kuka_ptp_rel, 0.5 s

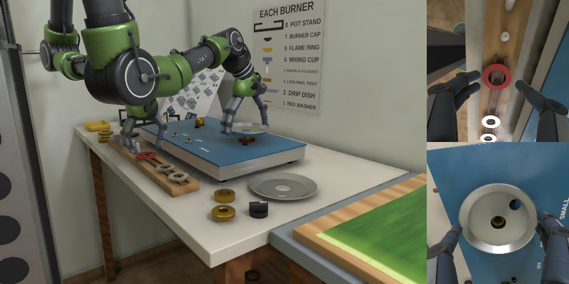R joints -32 3 103 -15 -68 -157, 487 2 923, 0 1 -100, -99 -16 0, 126, tips 0 -71 146, 12 72 146, -12 71 146. L joints -68 -35 126 -40 -85 -98, 210 89 880, 0 0 -100, 98 21 0, 60, tips 0 39 145, 12 -38 147, -12 -38 147. Torso joints 722. Base. Camera 54 -797 1131, 37 89 -27, 92 -39 -3

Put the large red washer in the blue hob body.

R: GRIP(110.7)
L: PTP_REL {A1 -0.42, A2 0.37, A3 -2.74, A4 -0.22, A5 1.56, A6 1.86}
L: GRIP(49.2)
L: SET_thumb({thumb_x 0.0, thumb_y -5.2, thumb_z 0.1})
L: SET_index({index_x 0.0, index_y 5.4, index_z 0.0})
L: SET_middle({middle_x 0.0, middle_y 4.5, middle_z 0.0})
